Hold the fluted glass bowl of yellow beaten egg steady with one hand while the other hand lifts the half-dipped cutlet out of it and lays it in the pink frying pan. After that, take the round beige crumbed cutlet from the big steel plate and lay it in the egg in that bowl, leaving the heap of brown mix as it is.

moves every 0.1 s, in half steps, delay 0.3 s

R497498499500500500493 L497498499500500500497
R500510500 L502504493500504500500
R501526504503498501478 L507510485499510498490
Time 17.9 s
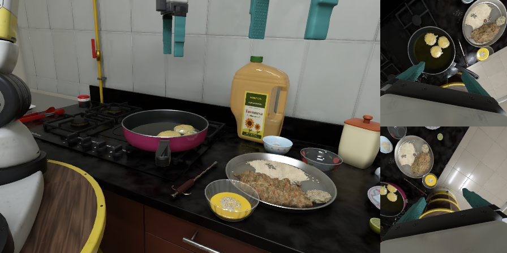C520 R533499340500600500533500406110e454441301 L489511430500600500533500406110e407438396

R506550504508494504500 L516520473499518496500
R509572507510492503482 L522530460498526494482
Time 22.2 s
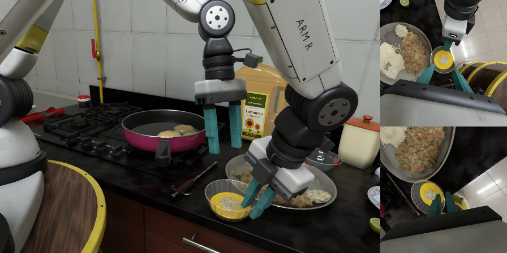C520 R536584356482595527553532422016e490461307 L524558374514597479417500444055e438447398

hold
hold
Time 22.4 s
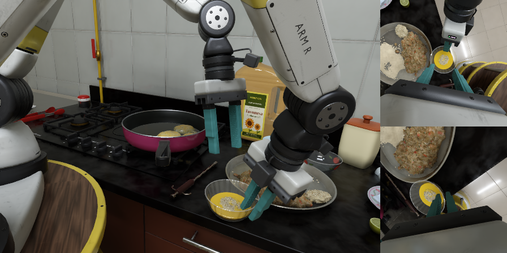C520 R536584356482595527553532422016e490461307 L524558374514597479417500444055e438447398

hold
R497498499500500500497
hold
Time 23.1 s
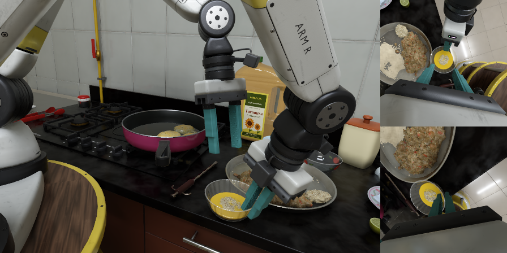C520 R536584356481595527553533422005e490461307 L524558374514597479417500444055e438447398

hold
R497500499499502498508
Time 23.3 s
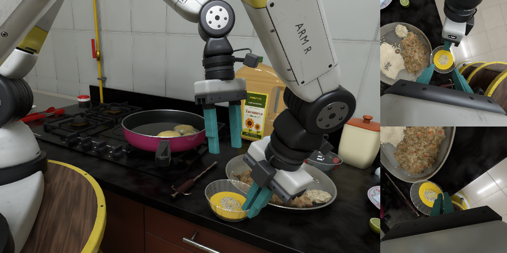C520 R536584356481594527553533422005e490461307 L524558374514597479417500444055e438447398

hold
hold
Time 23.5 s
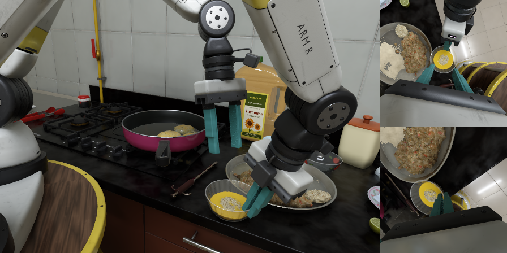C520 R536584356481594527553533422004e490462307 L524558374514597479417500444055e438447398

hold
hold
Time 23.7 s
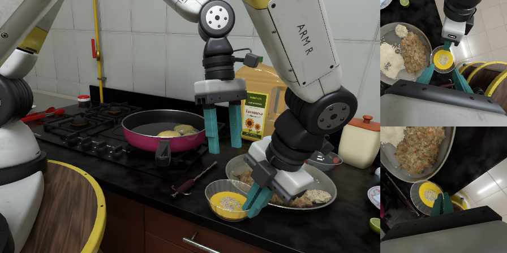C520 R536584356481594527552533421004e490461307 L524558374514597479417500444055e438447398

hold
hold
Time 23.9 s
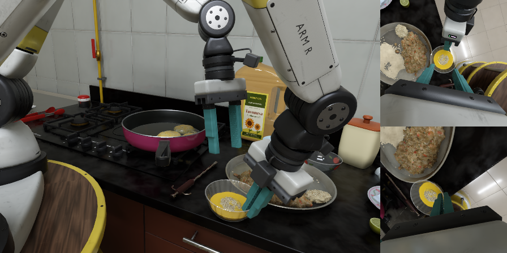C520 R536584356481594527552533421005e490461307 L524558374514597479417500444055e438447398

hold
hold
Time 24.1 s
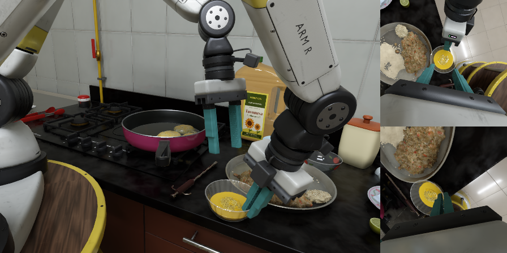C520 R536584356481594527552533421005e490461307 L524558374514597479417500444055e438447398

hold
L501516496
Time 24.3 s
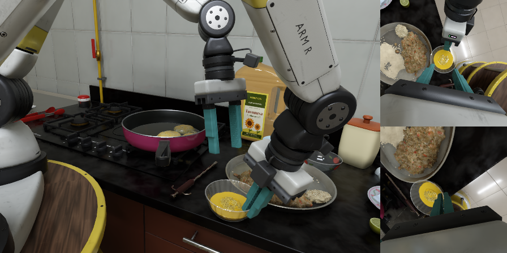C520 R536584356481594527552533421005e490461307 L524558374514597479417500444055e438447398

L503538490
L507564485
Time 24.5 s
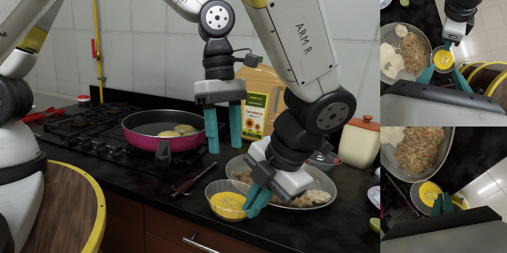C520 R536584356481594527552533421005e490461307 L524558374514597479417500444055e438447398

L512580481
L512586481
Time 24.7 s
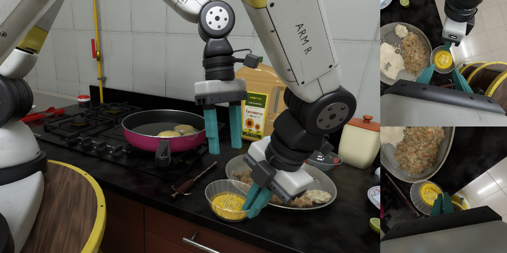C520 R536584356482594527552533421005e490461307 L524562373514597479417500444055e441448398

L510582481
L511570483
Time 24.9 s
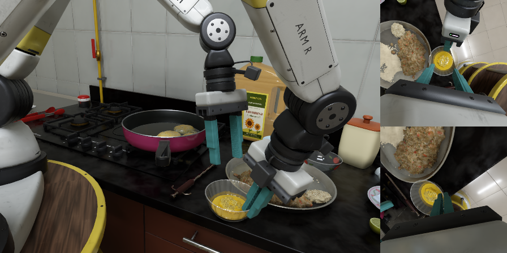C520 R536584356482594527552533421005e490461307 L526570371514597479417500444055e446452398

L509556484
L505540490
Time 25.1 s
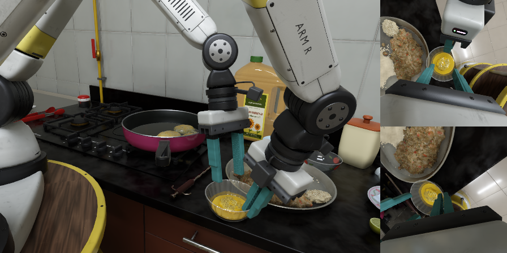C520 R536584356482594527552533421005e490461307 L527577369514597479417500444055e453456398

L499526496499500498495
L498514501
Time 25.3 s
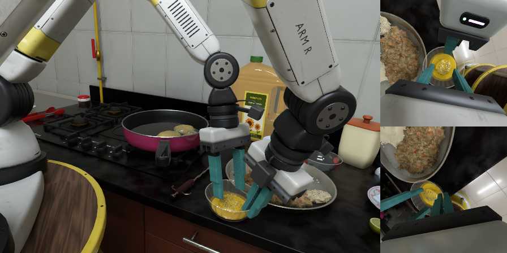C520 R536584356482594527552533421005e490461307 L528585368514597479417500444055e457459398

hold
L498500501
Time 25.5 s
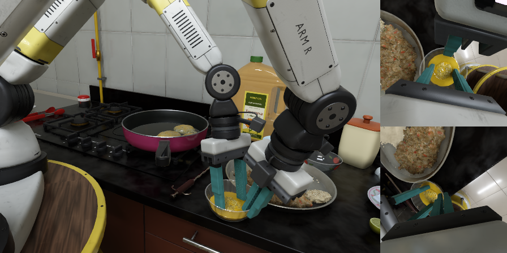C520 R536584356482594527552533421005e490461307 L529590367514597479417500444055e459460398

L498500501500500500496
hold
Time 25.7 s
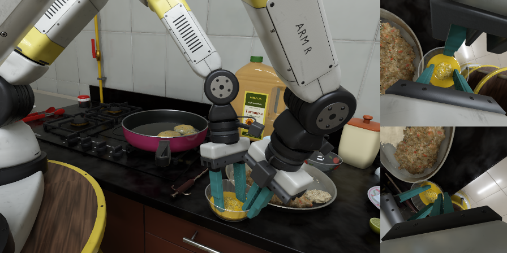C520 R536584356482594527552533421005e490461307 L529590367515597478417500444050e460461398

L498500501500500500494
hold
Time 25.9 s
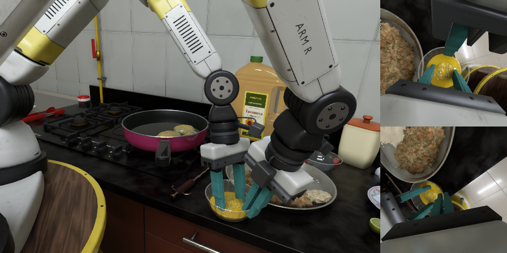C520 R536584356482594527552533421005e490461307 L529590367515597478417500444047e460461398

hold
hold
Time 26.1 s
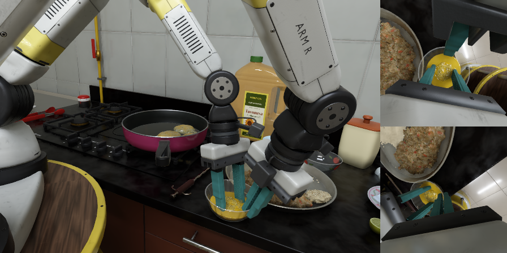C520 R536584356482594527552533421005e490461307 L529590367515597478417500444042e460461398

L497500499500500500497
L497500499500500500496
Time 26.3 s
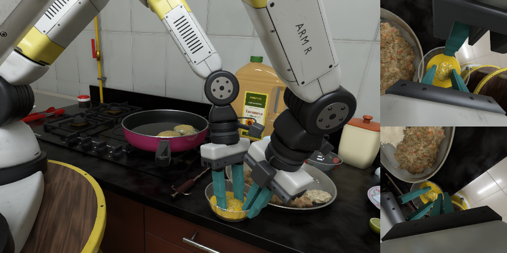C520 R536584356482594527552533421005e490461307 L529590367515597478417500444042e460461398

L497488499
L498476501
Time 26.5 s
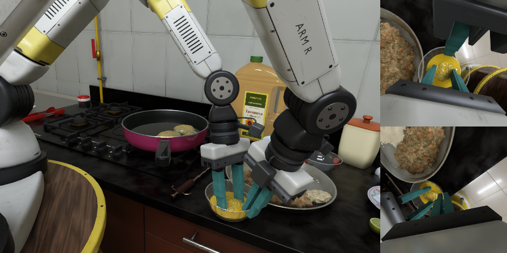C520 R536584356482594527552533421005e490461307 L529590367515597478417500444040e460461398

L498480501
hold
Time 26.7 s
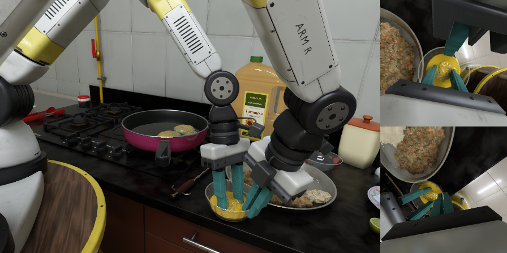C520 R536584356482594527552533421005e490461307 L529590367514597478417500444039e459461398

hold
R498498501500500500500
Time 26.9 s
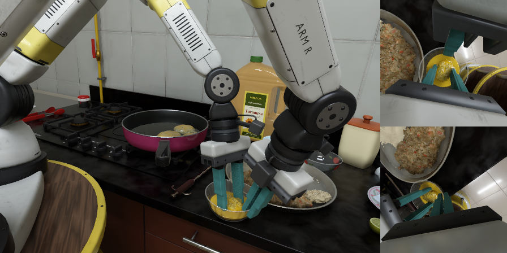C520 R536584356482594527552533421005e490461307 L529587367515597478417500444039e458459398

hold
L498490501
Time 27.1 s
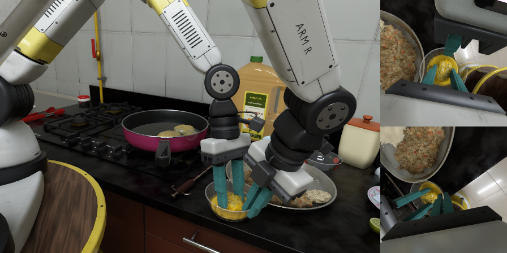C520 R536584356482594527552533421005e490461307 L529587367515597478417500444039e458459398

L496466506
L494444508
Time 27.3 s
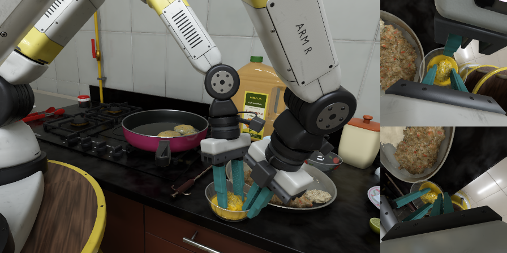C520 R536584356481594527552533422005e490461307 L529587367515597478417500444039e458459398

L493442509
L492456507
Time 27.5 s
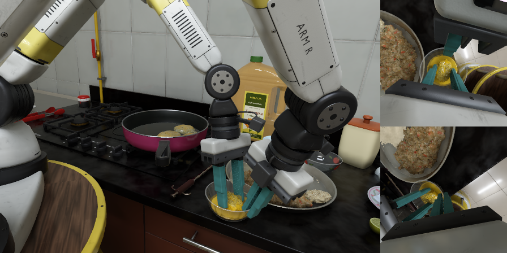C520 R536584356481594527552533422005e490461307 L529585367515597478417500444038e456458398

L496478506
L499492503
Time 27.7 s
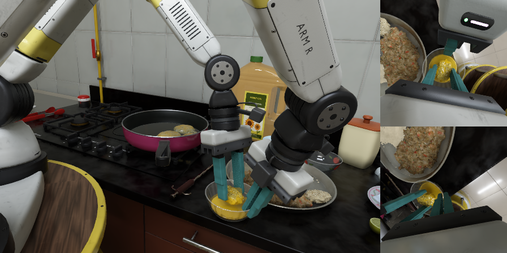C520 R536584356481594527552533422005e490461307 L528579368515596478417500444038e452455398

hold
hold
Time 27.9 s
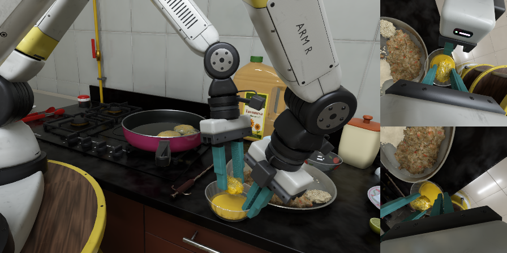C520 R536584356481594527552533422005e490461307 L528575369515596478417500444038e450454398

L491488510
L480476522
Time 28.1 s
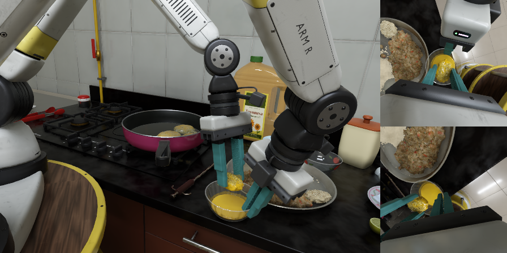C520 R536584356481594527552533422005e490461307 L528575369515597478417500444038e450454398

L469460539
L459450553
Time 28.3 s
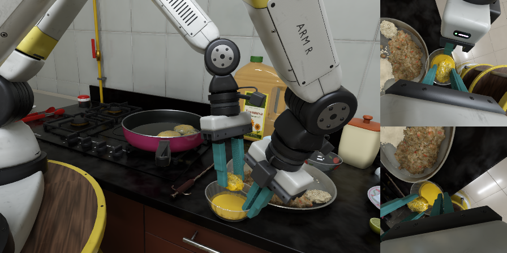C520 R536584356481594527552533422005e490461307 L527574370515597478417500444038e449454399

L449448565
L443454571
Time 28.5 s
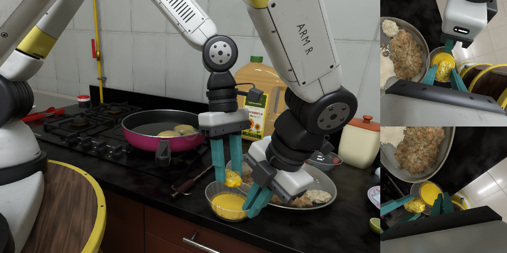C520 R536584356481594527552533422005e490461307 L524570374515597478417500444038e445451400

L440464576
L440476581
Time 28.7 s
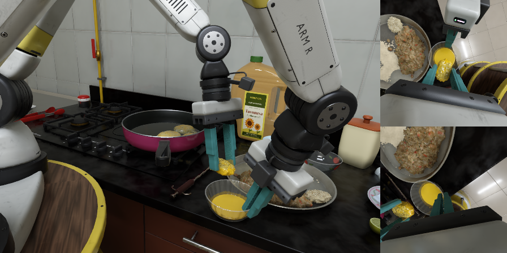C520 R536584356481594527552533422005e490461307 L519565381515596478417500444038e437448402

L438488582
L438494582
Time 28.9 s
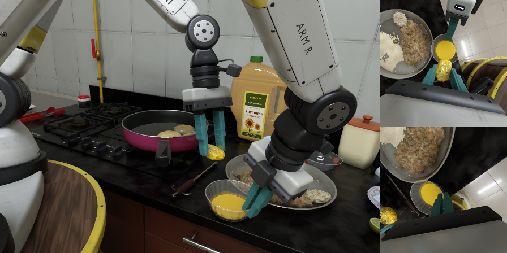C520 R536584356481594527552533422005e490461307 L513561389515596478417500444038e429445404

L437498584
L437500584
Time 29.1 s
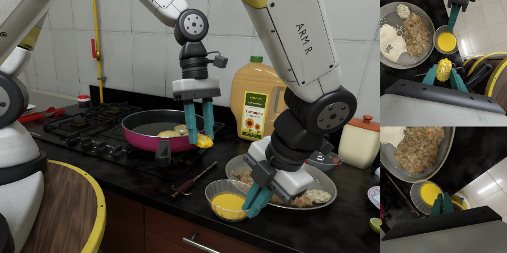C520 R536584356481594527552533422005e490461307 L507559398515596478417500444038e423444405

L437500584
R497500499 L436500582
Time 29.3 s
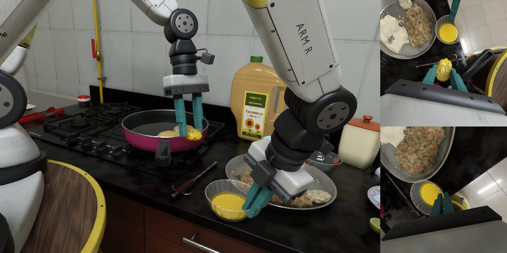C520 R536584356481594527552533422005e490461307 L500559407515596478417500444038e419443405

L436498582
L436498582
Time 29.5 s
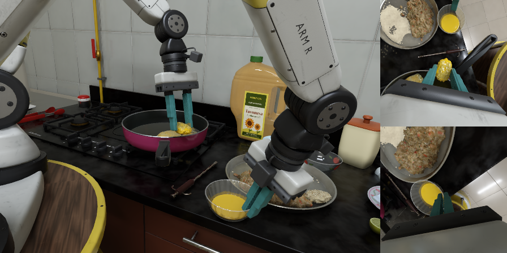C520 R536584356481594527552533422005e490461307 L495559414515596478417500444038e415442406

L437500584
L437502584
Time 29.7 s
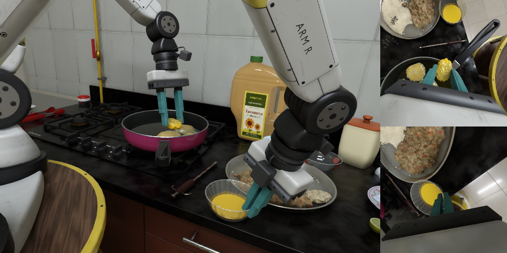C520 R536584356481594527552533422005e490461306 L486559425515596478417500444038e412442407

L438512582
L442524576
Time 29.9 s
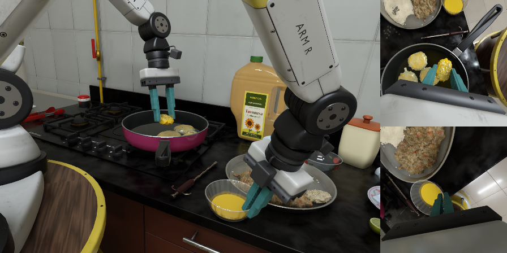C520 R536584356481594527552533421005e490461306 L481559432515596478417500444038e410442408

L455548558
L467570539
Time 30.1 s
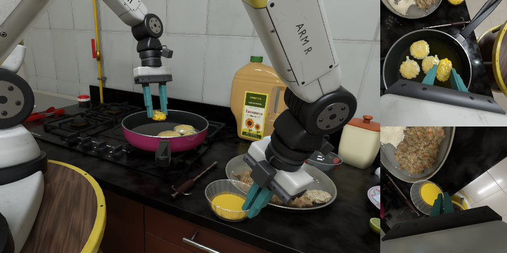C520 R536584356481594527552533421005e490461306 L473560444515596478417500444038e409443411

L482568521
L491554510
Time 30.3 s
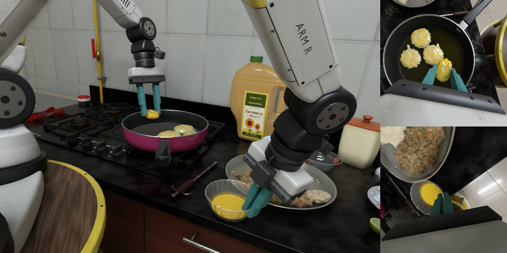C520 R536584356481594527552533421005e490461306 L469563450515596478417500444038e410445415

L496538501
L497526499502500499520
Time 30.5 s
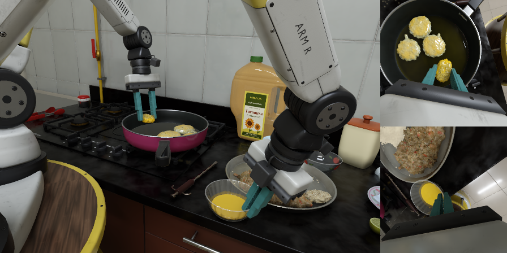C520 R536584356481594527552533421005e490461306 L466572453515596478417500444038e412448420

L499512498
hold
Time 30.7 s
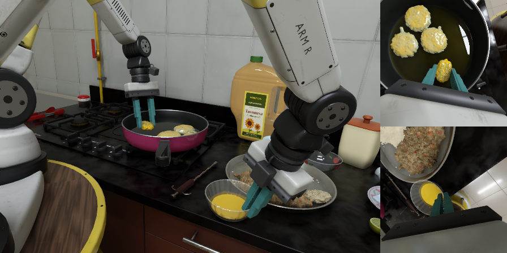C520 R536584356481594527552533422005e490461306 L465578454515596478417500444038e413450423

hold
hold
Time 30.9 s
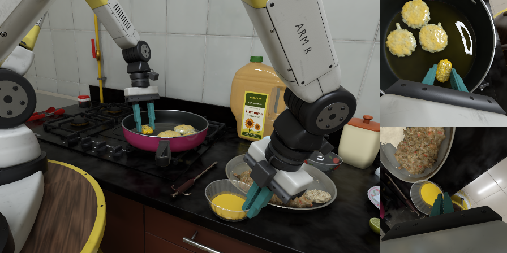C520 R536584356481594527552533421005e490461307 L465579454515596478417500444038e414450424

hold
hold
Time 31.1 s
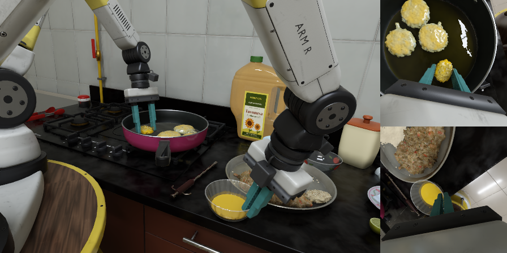C520 R536584356481594527552533421005e490461307 L465580454515597478417500444058e414450424

hold
L497498499
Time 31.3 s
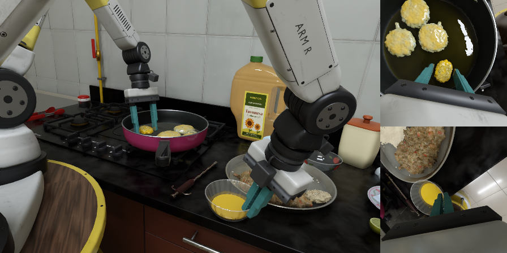C520 R536584356481594527552533421005e490461306 L465580454515597478417500444058e414450424

hold
hold
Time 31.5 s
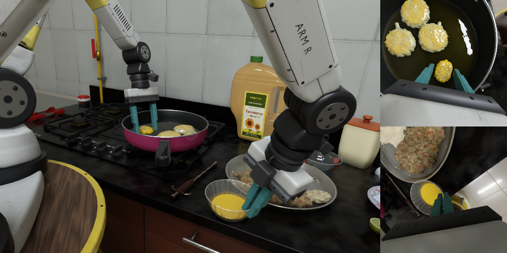C520 R536584356481594527552533421005e490461306 L465580454515597479417500444058e414450424

hold
hold
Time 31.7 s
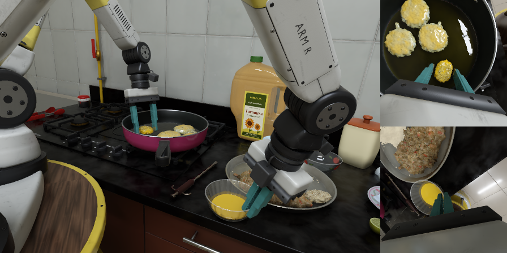C520 R536584356481594527552533421005e490461306 L465580454515597479417500444058e414450424

hold
L499498498
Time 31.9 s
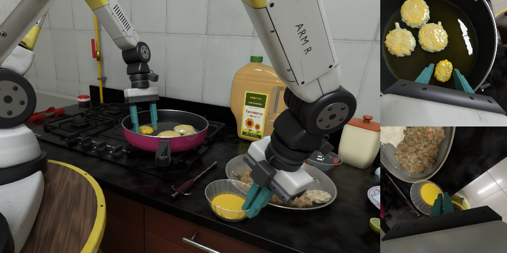C520 R536584356481594527552533421005e490461306 L465580454515597479417500444058e414450424

hold
hold
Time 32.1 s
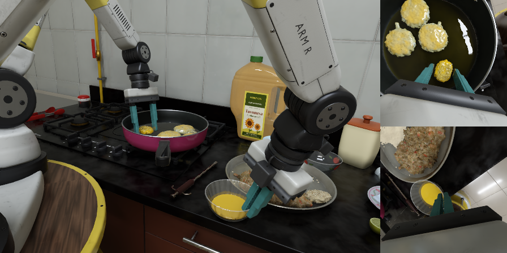C520 R536584356481594527552533422005e490461306 L465580454515597479417500444058e414450424

L499500496
hold
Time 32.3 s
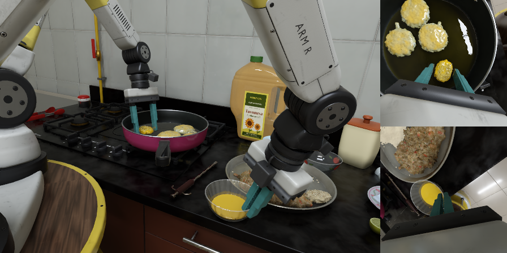C520 R536584356481594527552533422005e490461306 L465580454515597479417500444058e414450424

L499498498
hold
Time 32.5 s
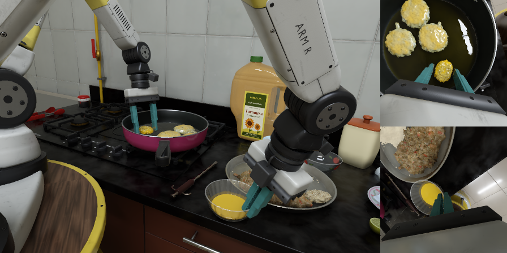C520 R536584356481594527552533421005e490461306 L465580454515597479417500444058e414450424

R499500498500500500519
hold
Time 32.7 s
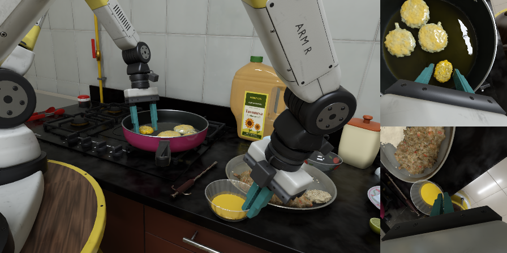C520 R536584356481594527552533421005e490461306 L465580454515597479417500444058e414450424

hold
hold
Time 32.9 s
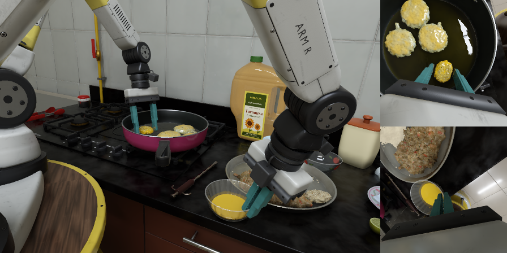C520 R536584356481594527552533422005e490462306 L465580454515597479417500444058e414450424

hold
R497498499
